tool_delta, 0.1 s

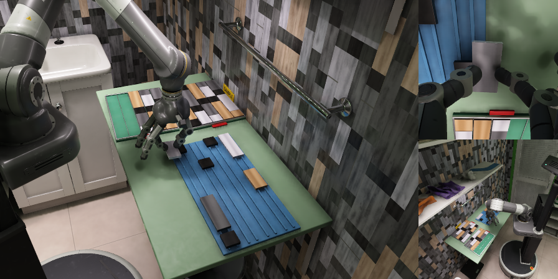R -99 753 935, -5 100 -2, -93 -5 -36, 17, tips 0 -21 176, 30 95 177, 0 19 178, -30 98 176. Base. Camera 818, 2 62 79, 100 -3 0

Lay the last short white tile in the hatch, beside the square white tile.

R453521501499499500485t500512495i500500500m500482492r500500500 B500500500
